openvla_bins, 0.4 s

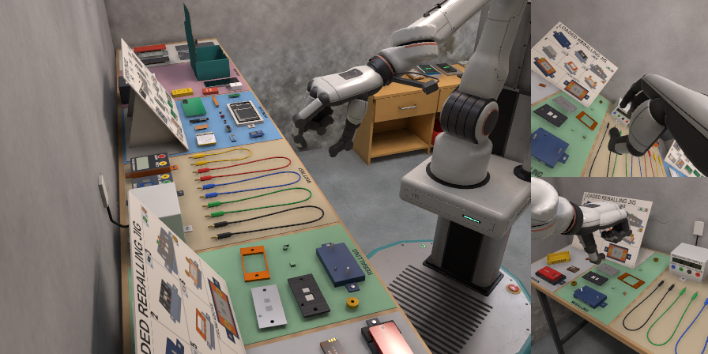R 107 -57 1004, -34 86 38, -88 -15 -46, 35, tips 22 27 163, 22 105 165, 9 62 106, -14 57 94, -30 55 84. Base. Camera 721, -4 -85 -53

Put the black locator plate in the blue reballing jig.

129 156 145 128 128 128 65 128 128 128 128 128 128 128 128 128 128 128 128 128 128 128 128 128 128
